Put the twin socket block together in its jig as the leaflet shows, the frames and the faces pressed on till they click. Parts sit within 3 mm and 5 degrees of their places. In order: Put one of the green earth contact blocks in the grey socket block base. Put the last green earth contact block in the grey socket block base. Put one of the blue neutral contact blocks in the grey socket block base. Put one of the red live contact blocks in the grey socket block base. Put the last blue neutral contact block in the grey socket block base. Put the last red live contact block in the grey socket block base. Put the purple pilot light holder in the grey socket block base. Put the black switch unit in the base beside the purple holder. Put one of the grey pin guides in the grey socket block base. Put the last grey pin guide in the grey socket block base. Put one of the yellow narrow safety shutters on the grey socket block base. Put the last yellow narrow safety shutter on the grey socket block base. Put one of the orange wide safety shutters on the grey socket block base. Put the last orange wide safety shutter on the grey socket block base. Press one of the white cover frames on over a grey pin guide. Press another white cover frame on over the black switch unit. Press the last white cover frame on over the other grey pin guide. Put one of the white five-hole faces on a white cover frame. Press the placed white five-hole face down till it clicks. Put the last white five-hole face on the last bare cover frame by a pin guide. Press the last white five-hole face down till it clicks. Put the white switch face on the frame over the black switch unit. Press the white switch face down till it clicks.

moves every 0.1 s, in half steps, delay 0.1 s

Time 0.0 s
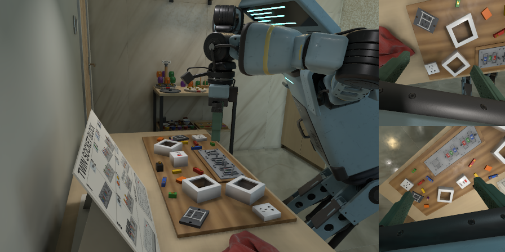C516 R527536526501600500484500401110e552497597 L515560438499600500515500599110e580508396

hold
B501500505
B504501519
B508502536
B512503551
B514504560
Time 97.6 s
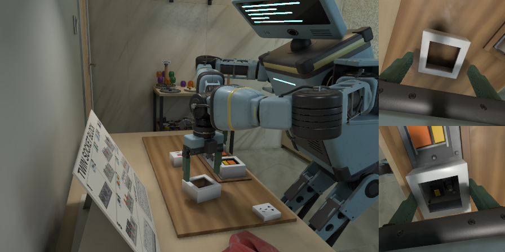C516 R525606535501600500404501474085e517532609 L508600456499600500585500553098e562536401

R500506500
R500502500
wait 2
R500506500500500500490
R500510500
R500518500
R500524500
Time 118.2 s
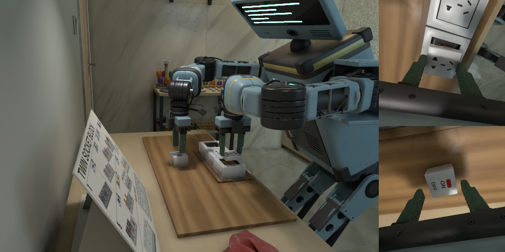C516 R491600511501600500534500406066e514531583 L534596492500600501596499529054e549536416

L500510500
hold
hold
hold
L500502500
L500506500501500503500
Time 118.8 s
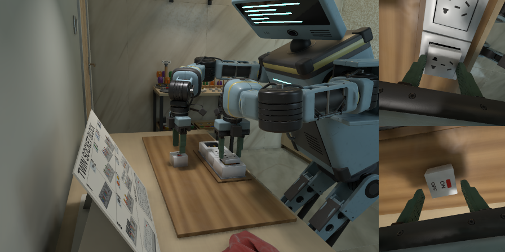C516 R491600511501600500534500406066e514531583 L534598492500600501597499526054e548537417

L500508500
L498508499
L498508499
L500508500
L500506500
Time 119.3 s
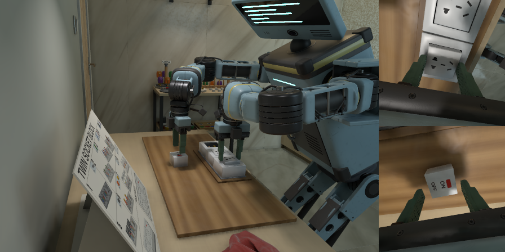C516 R491600511501600500534500406066e514531583 L534601492499600501597500526054e548539416

L500506500
hold
L500502500
hold
hold
L500500500500500500510
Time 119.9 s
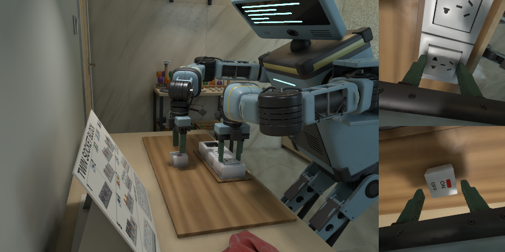C516 R491600511501600500534500406066e514531583 L534602492499600501597500526054e548539416

L500500500500500500506
hold
hold
L500496500
L500488500
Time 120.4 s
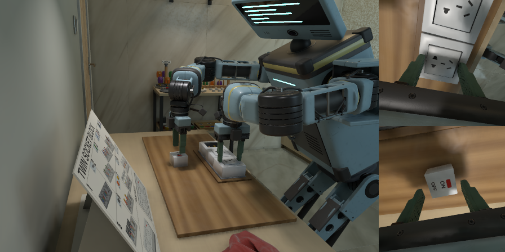C516 R491600511501600500534500406066e514531583 L534602492499600501597500526060e548539416

L500486500
hold
hold
L500500500500500500466
hold
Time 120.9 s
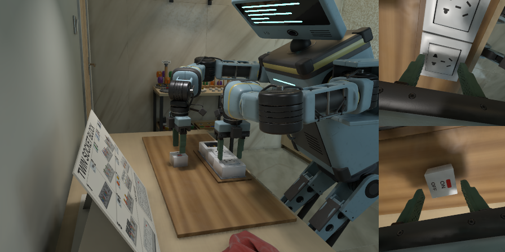C516 R491600511501600500534500406066e514531583 L534600492499600501597500526059e548538416

hold
hold
L500502500
L500508500
L500512500
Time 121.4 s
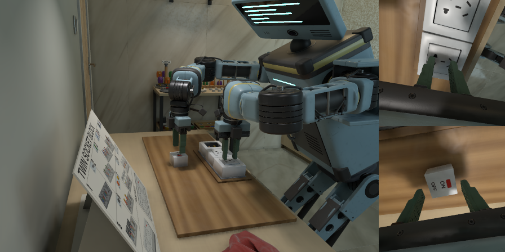C516 R491600511501600500534500406066e514531583 L534600492499600501597501526026e548538416

L500512500
L500512500
L500514500e500500500
L500522500
L500528500
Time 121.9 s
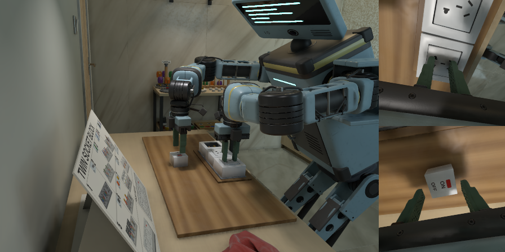C516 R492600511501600500534500406066e514531583 L534602492499600501597501526026e548539416

L500532500
L500532500
hold
hold
R496508500 L500516500
R496516500 L501502498
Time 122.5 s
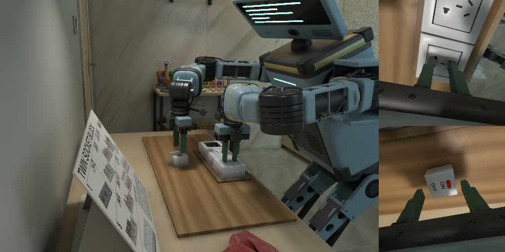C516 R492600511501600500534500406066e514531583 L534602492499600501597501526026e548539417

R498522499 L502488496
R501522498 L503476488
R502518501 L514468462
R500512500499500502483 L524468434
L531472413
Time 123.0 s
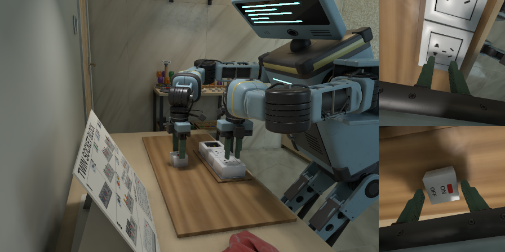C516 R491605511501600500534500406066e514534583 L536597487499600501597501526026e551537413

R500502500500500500500 L535476402501500498540e585478417
L537478398498500499540
R500498500 L537480398498500499540
R500488500500504500493 L535482402498500499540
R502474501500510500500 L533484408499500497540
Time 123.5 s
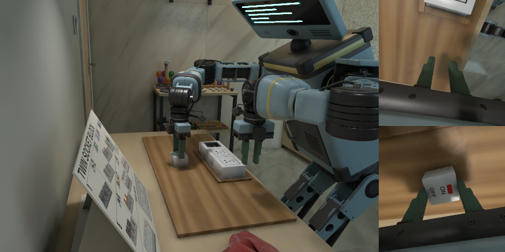C516 R491605511501600500534500406054e514534583 L545590459499600501596501526026e576532391

R508456506500528500504 L528490423501500498540
R515444511500546500500 L521496441500500500540
R526444520500558500500e502456527 L514502462498500499540
R538454527501566498500 L507508479498500499539
R544468534501568498500
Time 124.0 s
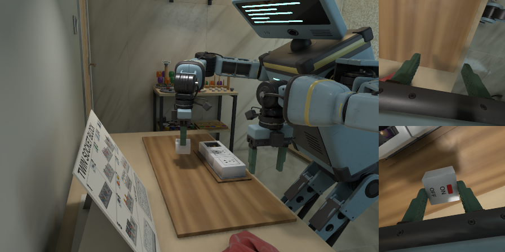C516 R496592514500600500496500400054e515527587 L551589442500600501597500526082e599532381

R548480536501568498500 L501502498
R548488536500570500500 L500500500
R550494535500570500500
R552496535500570500500e508482538
R553496538501568498500e509484541
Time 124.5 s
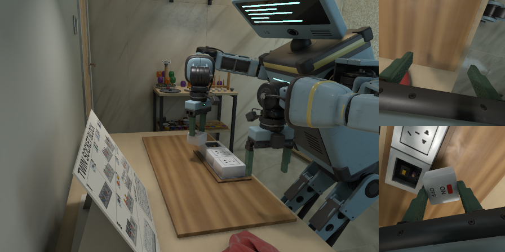C516 R509588524500600500435500424054e516521599 L552589442500600501597500526100e600532381

R554498541499566497500e510486543
R553502538498562499500
R545512532500550500500
R534520523501536498500
R519520512501520498500
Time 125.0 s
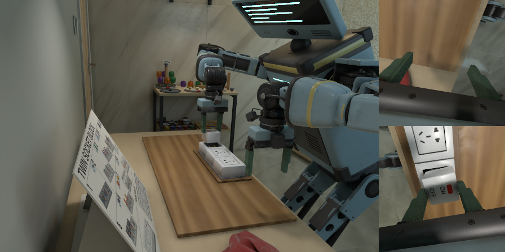C516 R523589534501600500405501469054e519518609 L552589442500600501597500526100e600533381

R505518504
hold
R500504500
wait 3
R500502500
R500506500
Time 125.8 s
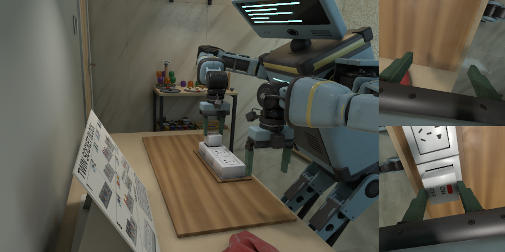C516 R525592535501600500403501474054e518520610 L552589442500600501597500526100e600533381

R500510500
R500510500
R500508500
R500508500
R500510500
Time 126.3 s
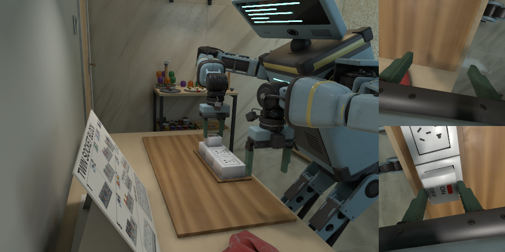C516 R525595535501600500403501474054e518521610 L552589442500600501597500526100e600533381

R500510500
R500510500
R500510500
R500510500
R500510500
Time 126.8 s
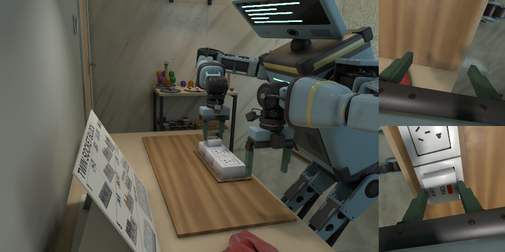C516 R525597535501600500403501474054e518523610 L552589442500600501597500526100e600533381

R500510500
R500510500
R500510500
R500510500
R500510500
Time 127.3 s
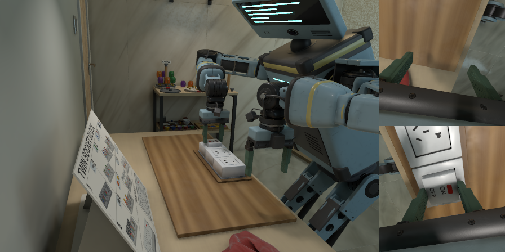C516 R525600535501600500403501474054e518525609 L552589442500600501597500526100e600533381

R500508500
R500504500
R500502500
hold
hold
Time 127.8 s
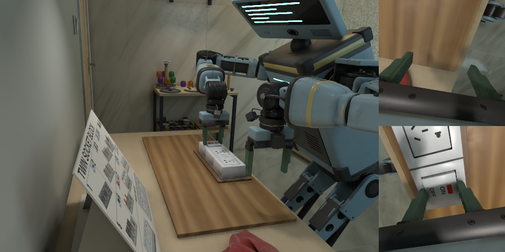C516 R525602535501600500403501474054e518526609 L552589442500600501597500526100e600533381

R500500500500500500510
R500500500500500500506
hold
hold
R500498500
R500492500
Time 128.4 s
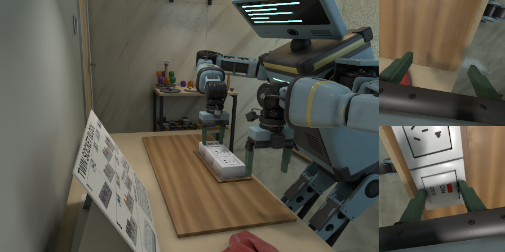C516 R525602535501600500403501474060e518526609 L552589442500600501597500526100e600533381

R502486501
R503488499
hold
hold
R499502502500500500466
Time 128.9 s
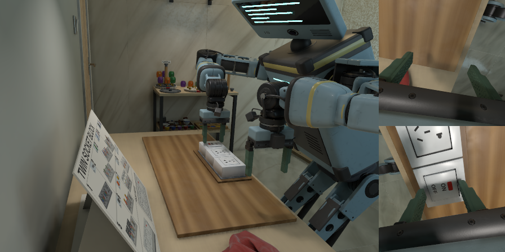C516 R525600535501600500403501474060e518524609 L552589442500600501597500526100e600533381

Re501490498
R500500500
hold
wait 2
R500502500
R500506500
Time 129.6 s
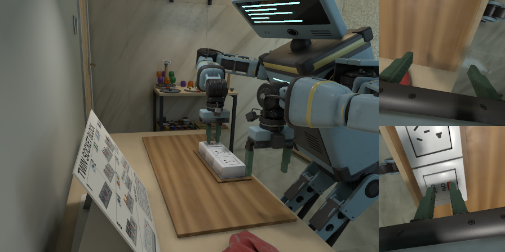C516 R525600535501600500403501474026e518523609 L552589442500600501597500526100e600532381

R500510500
R500512500
R500512500
R500514500
R500520500
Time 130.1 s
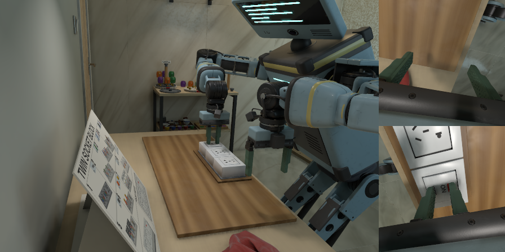C516 R525601535501600500403501474026e518524609 L552589442500600501597500526100e600532381

R500526500
R500530500
R500532500
hold
hold
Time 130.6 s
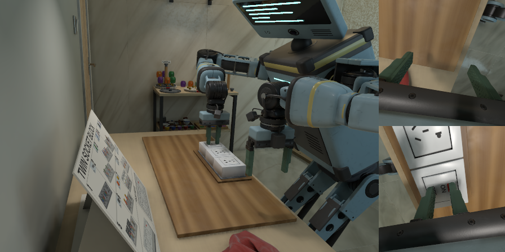C516 R525602535501600500403501474026e518525609 L552589442500600500597500526100e600532381

R500516500
R500502500
R502490501500496500500
R502478501500488500500
R507466503500470500500
R513460505500452500500
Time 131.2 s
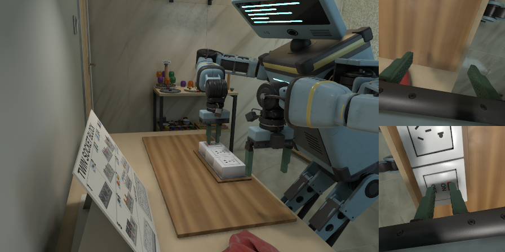C516 R525600535501600501405502470026e518524609 L552589442500600501597500526100e600533381

R518460510500440500500
R521462511500432500540e507476514
R519462510500430500540e509476515
R519464510500430500540e508482512
R521466511500430500540e508484512
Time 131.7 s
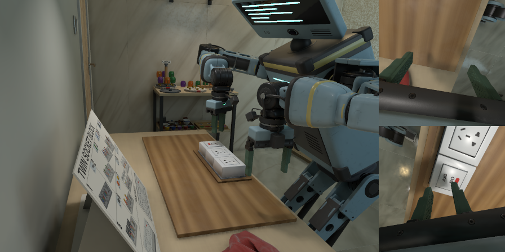C516 R530589538501600500436501423040e520518612 L552589442500600501597500526100e600532381

R521466511500430500540e509482510
R521464511500432500531e509484510
R523464512501436498500
R519470510501448498500
R516478509500462500500
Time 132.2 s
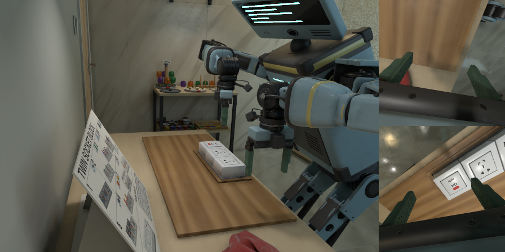C516 R536579541501600500496500400100e522513616 L552589442500600501597500526100e600533381

R512490507500474500500
R509498504500484500500
R506502502
R502502501500498500500
hold
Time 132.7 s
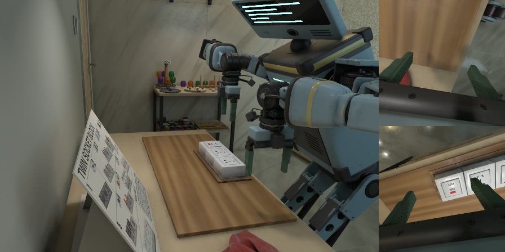C516 R539576543501600500519500402100e523513618 L552589442500600501597500526100e600533381

hold
hold
hold
hold
hold
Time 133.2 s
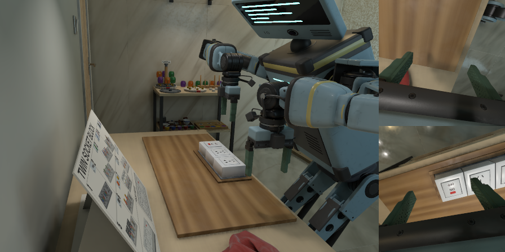C516 R539576543501600500519500402100e523513618 L552589442500600501597500526100e600533381

hold
hold
hold
hold
hold
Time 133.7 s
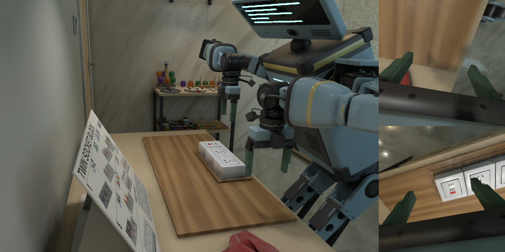C516 R539576543501600500519500402100e523513618 L552589442500600501597500526100e600533381

done
